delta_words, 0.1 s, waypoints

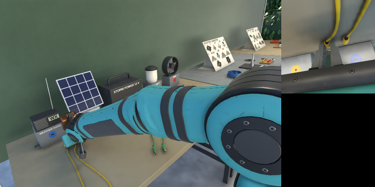R -352 484 638, -48 68 55, -76 -1 -65, 11. Camera 500, -4 39 92, 100 9 0

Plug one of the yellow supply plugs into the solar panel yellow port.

R right 3 up 20 away 1 tipaway 0 close 11
